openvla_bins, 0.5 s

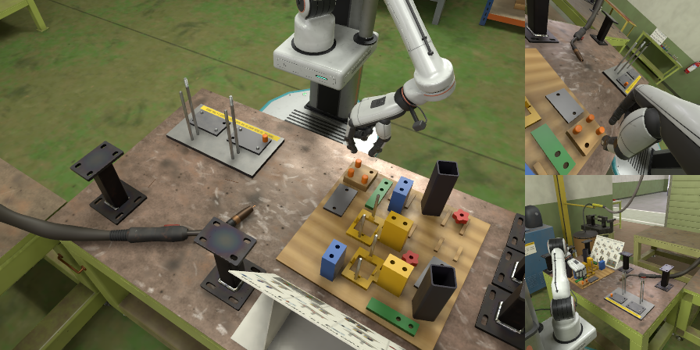R 295 -74 1213, 5 65 76, -95 -20 24, 14, tips 21 41 177, 21 92 179, 9 61 105, -14 57 94, -31 55 84. Base. Camera 981, -5 -65 -76

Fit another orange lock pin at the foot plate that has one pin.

122 145 142 128 128 128 27 128 128 128 128 128 128 128 128 128 128 128 128 128 128 128 128 128 128
